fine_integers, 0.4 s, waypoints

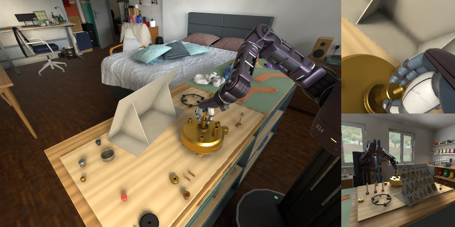R 528 -131 143, 1 0 -100, 80 -60 1, 20, tips 13 23 104, 20 56 105, 5 56 105, -9 36 47, -18 35 43. Base. Camera 675 428 573, -1 -82 -58, -100 2 -1
52815,-13054,14287,28073,13988,111,2014,1286,2313,10427,2013,5559,10500,543,5615,10469,-860,3625,4676,-1833,3510,4262,0,0,0

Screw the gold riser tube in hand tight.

52802,-13151,14278,28044,14050,77,2879,1311,1844,10443,2050,6023,10530,567,6060,10511,-903,3575,4718,-1800,3510,4262,7,13,0
